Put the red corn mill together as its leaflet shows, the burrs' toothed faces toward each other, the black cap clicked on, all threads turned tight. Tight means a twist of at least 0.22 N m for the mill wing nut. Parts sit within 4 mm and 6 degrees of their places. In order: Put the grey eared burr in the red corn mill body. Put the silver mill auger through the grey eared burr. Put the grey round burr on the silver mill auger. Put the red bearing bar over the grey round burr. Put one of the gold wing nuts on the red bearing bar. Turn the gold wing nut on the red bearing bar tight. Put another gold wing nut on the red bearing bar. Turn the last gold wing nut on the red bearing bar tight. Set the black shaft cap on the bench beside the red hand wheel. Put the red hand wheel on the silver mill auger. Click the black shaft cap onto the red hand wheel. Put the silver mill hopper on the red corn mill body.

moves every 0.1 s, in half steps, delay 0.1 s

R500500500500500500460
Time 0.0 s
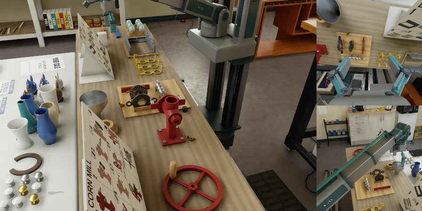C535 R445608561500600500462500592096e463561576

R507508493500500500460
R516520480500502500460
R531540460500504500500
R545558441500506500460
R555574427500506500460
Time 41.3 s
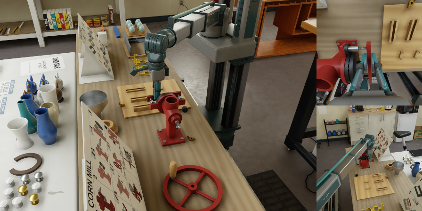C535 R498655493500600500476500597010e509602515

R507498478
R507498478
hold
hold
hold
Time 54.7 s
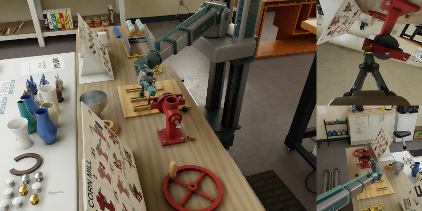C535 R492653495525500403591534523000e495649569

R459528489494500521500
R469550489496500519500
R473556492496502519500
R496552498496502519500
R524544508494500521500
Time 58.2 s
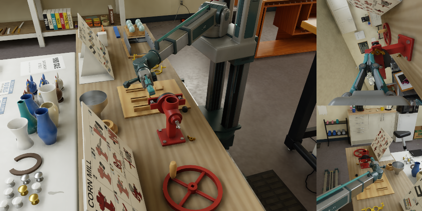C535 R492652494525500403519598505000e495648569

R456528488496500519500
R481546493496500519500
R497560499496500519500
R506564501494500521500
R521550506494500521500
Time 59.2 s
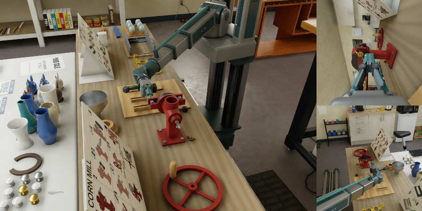C535 R494665495525499403491600497000e494659568

R518440505494500521500
R511436502494500521500
R492446498494500521500
R466466492494500521500
R448478487494500521500
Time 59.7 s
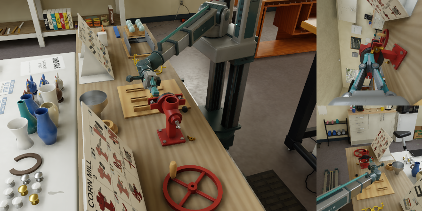C535 R496654495525500403477597494000e498650570

R442480485495500518500
R456484488496502512500
hold
hold
hold
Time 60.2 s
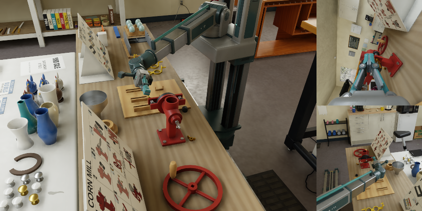C535 R488651493524500403467594491000e490647567

hold
R497510499
R494518499
R494518499
R496516501
R495508511
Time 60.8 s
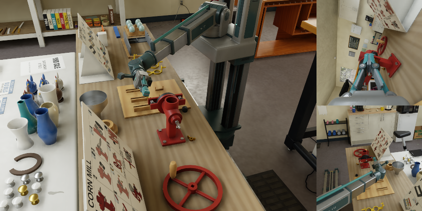C535 R487652493524499403467594491000e490649567

R494502521
R494500521
hold
R499500506
hold
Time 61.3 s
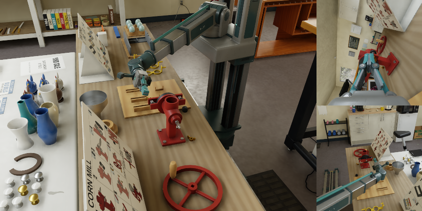C535 R486653496524499403467594491000e489650570

hold
R508512502500498500525
R518522502
R524528501
R525526498
R518518491
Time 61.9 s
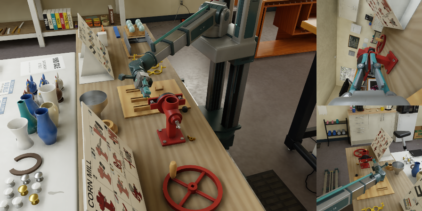C535 R488656496525499403467594491011e490652570

R512510485
R507504486
hold
hold
hold
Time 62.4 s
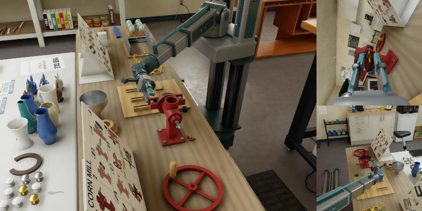C535 R491658494525499403467594491025e493654568

R500500500500500500475
hold
hold
hold
hold
hold
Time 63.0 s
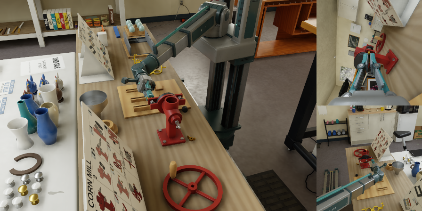C535 R491659494525499403467594491004e493654568

R500498500501500494500
R500498500508500466500
R500498500518500430500
R500498500525500404500
R500498500528500390500
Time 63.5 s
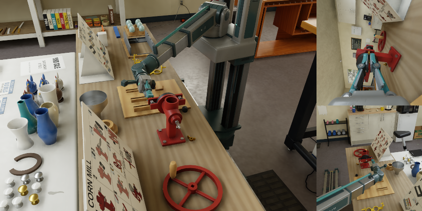C535 R491659494525500403489599497004e493654568

R500498500529500387500
R500500500530500386500
R500500500529500387500
R500500500526500391500
R500500500519500420500
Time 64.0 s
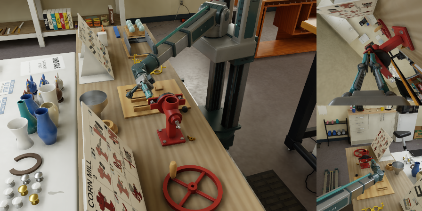C535 R491658494524500403562577516004e493654568

hold
hold
hold
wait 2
R500500500501500497510
R500500500501500497508
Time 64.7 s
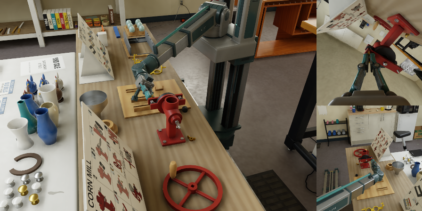C535 R491658494524500403580557520004e493654568

hold
hold
hold
hold
R497500509
R494500528
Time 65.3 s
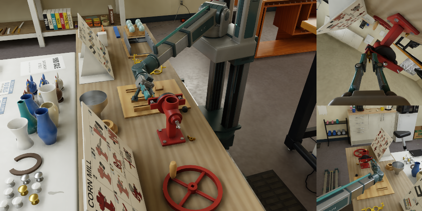C535 R491658494524499403580556520014e493654568

R505506547508500504500
R529514558520502513500
R563526552539504522500
R597536541553506532500
R619542527562508536500
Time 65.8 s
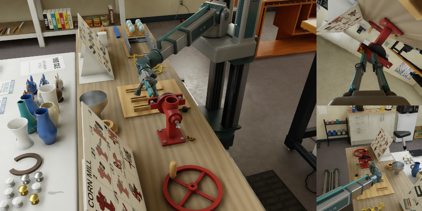C535 R494660502523510403577559524014e497650576

R627542514564508539500
R628540501565508541500
R623536490566508542500
R618532475568508541500
R608526457573508541500
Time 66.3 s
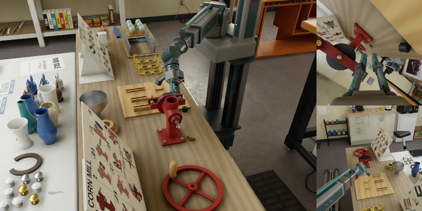C535 R520669505510555417563561548014e526635573

R594520433575506541500
R572516409579506539500
R550512390581504535500
R528512376580504531500
R515512370580502526500
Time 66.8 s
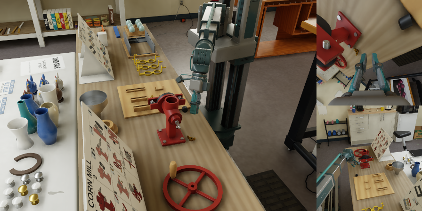C535 R539674488485591462550540577014e551623540

R505514370576500524500
R500514380570500518500
R495512402555500514500
R497508430540500510500
R496504462523500506500
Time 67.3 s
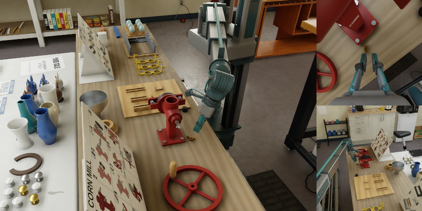C535 R540676464471595509547506588014e559622487

hold
hold
hold
hold
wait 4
R497512502500498500500
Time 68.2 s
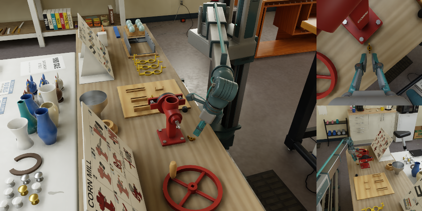C535 R540677461469594515546501589014e560624477

R493524504
R487536506
R486542507502498499500
R487542509
R490536507
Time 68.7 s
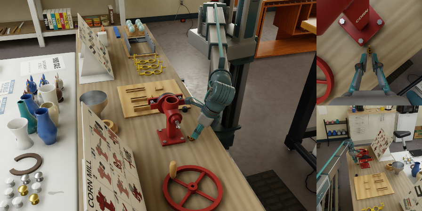C535 R538682462469594515545500589014e559628478

R493524504500498500500
hold
hold
hold
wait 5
R500500500500500500486
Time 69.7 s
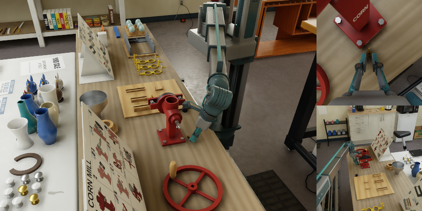C535 R537686462469594515544500590014e557632478

hold
hold
hold
hold
hold
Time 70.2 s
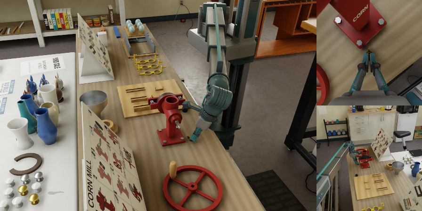C535 R537686462469594515544500590003e557632478

R502490499
R505470497
R512450499496502498500
R516434509490504492500
R517430532476510485500
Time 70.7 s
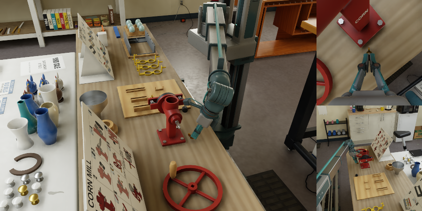C535 R538681462470594515545500589003e558629478

R515434562461516473500
R509444590445522464500
R504454608436526458500
R499462614432528456500
R493466615431528454500
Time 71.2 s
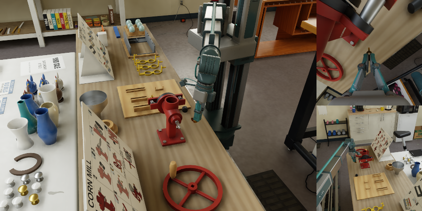C535 R540669477490599486558517580003e552615504

R483468612433528453500
R471468608433526453500
R459470601433526453500
R445470591433526453500
R433470580433528453500
